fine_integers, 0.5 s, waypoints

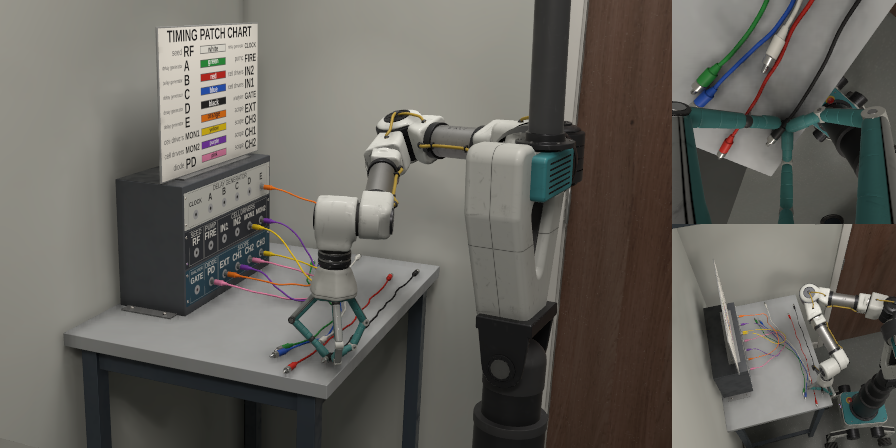R 343 13 -17, 0 0 -100, -99 -15 0, 6, tips 0 -11 166, 5 6 165, -5 8 165. Base. Camera -414 1269 656, 50 -83 -26, -85 -52 2
34340,1276,-1659,-23831,20450,-15,587,0,-1086,16610,478,629,16500,-502,776,16545,0,0,0

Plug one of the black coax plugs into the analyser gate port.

39803,1553,5729,-22423,21512,76,1278,0,871,15315,-1265,-717,15101,1240,-786,15119,3,34,1
